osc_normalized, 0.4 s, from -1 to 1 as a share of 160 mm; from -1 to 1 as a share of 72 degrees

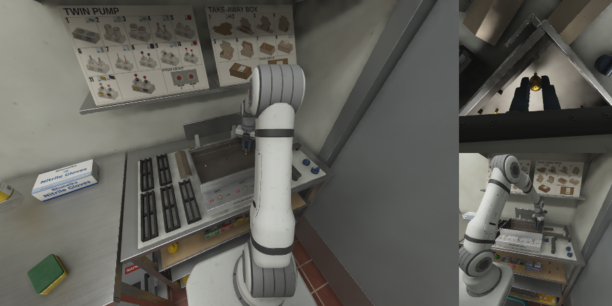R 563 -182 986, -1 -1 -100, -61 -79 1, 17. Base. Camera 1 121 1542, 68 -25 -68, -35 -94 0

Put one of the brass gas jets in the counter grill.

[-0.001, -0.006, -0.117, 0.000, 0.000, 0.000, 0.99, 0.000, 0.000, 0.000]
